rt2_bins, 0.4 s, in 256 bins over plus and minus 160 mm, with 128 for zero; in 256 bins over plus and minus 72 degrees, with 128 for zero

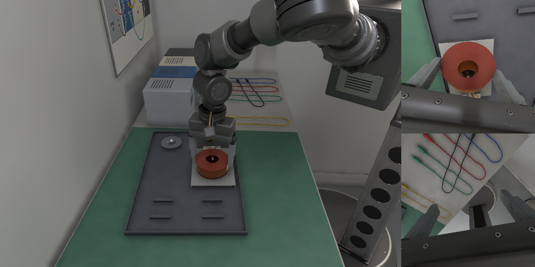R 457 -4 274, 0 0 -100, 0 -100 0, 110. L 248 594 90, 0 1 -100, 91 41 0, 93. Base. Camera -141 1035 565, 58 -59 -56, -73 -69 -3

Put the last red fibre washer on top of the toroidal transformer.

0 128 128 128 128 128 128 0 141 112 124 127 128 120 70 128 128 128
